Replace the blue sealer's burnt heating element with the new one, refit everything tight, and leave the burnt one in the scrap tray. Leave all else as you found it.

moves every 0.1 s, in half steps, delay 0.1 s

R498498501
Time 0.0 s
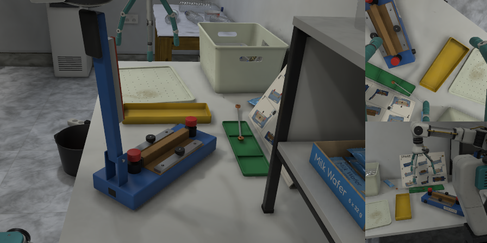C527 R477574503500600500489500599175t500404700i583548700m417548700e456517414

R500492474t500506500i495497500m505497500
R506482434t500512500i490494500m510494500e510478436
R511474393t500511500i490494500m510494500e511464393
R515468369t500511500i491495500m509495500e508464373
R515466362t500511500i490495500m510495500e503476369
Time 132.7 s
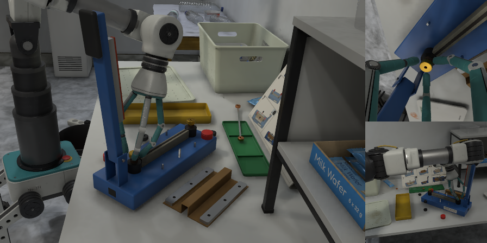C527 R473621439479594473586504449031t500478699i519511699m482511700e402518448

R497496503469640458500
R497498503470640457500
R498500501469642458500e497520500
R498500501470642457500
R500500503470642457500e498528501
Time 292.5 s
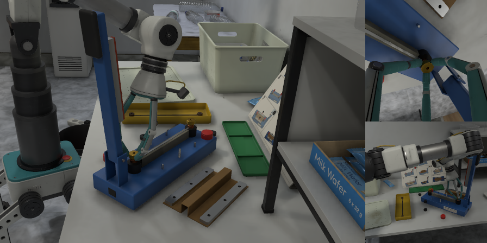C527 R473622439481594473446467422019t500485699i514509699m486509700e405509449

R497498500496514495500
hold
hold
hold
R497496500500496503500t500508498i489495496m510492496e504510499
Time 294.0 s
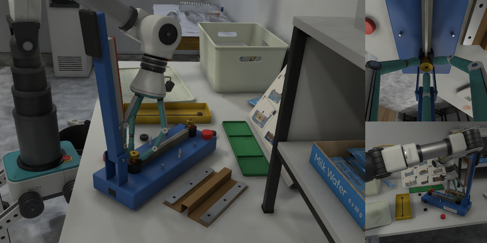C527 R472622439480594473550486415029t500480699i519511700m482511700e406507450

R498498501528358541500t500499500
R498498501528358541500t500499500
R498498501528358541500e513496503
R498496501528358541500
R497496503530358540500
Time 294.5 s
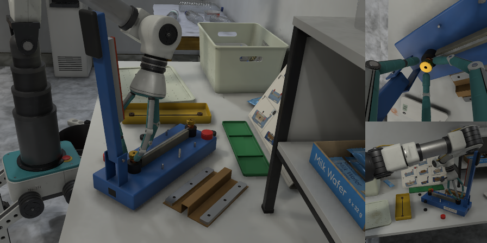C527 R473622439480594473598518493030t500478699i519511700m482511700e407505450

R498496501530358540500e510498502
R497498503528358541500
R498498501528358541500
R498498501528358541500e513498503
R498496501528358541500
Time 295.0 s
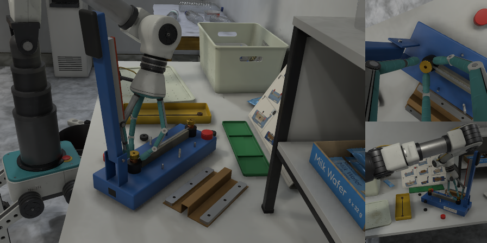C527 R472622439480594473553533578030t500478699i519511700m482511700e408503451

R498496501530358540500
R498496501530358540500e510498502
R497498503528358541500
R498498501527360540500
R498498501527358540500e513496503
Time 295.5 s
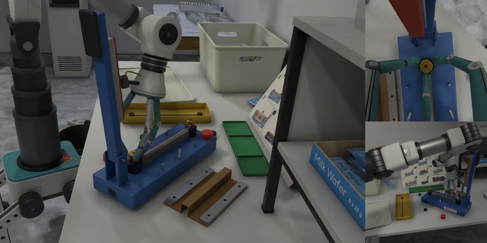C527 R473621439480594473458517589030t500478699i519511700m482511700e409502451

R498498501530358540500
R498500501530358540500e508502501
R498500501530358540500
R497502503526366538500
R497500503520400528500
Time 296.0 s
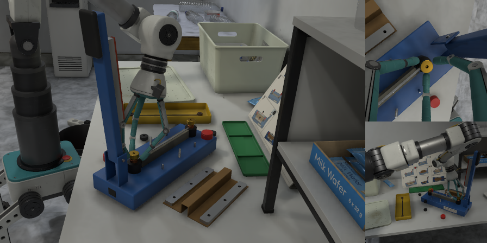C527 R473622439481594473403485516030t500478699i519511700m482511700e410500452

R497498503511442517500
R498498501
hold
hold
hold
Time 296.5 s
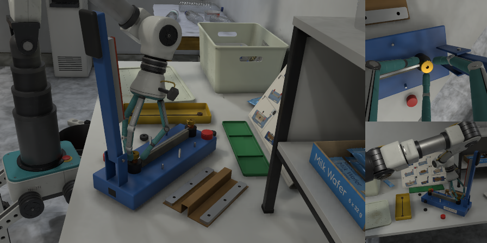C527 R473622439480594473405475481030t500478699i519511700m482511700e411499452

Rt500505500i495497500m505497500
hold
Rt500505500i495497500m505497500
Rt500501500i499500500m505497500
Rt500504499i494497498m505496498
Rt500508497i489493495m510494495
hold
R498496501i489494496
R498496501495524494500
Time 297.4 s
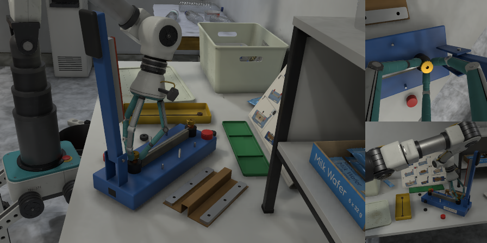C527 R473622439480594473405475481020t500483699i514508699m487508699e411499452

R498494501488564482500e500512497
R498496501479604471500
R498496501473628463500
R498496501470638460500i488494496m510493497e500514497
R498496501470642460500t500508498i488495496
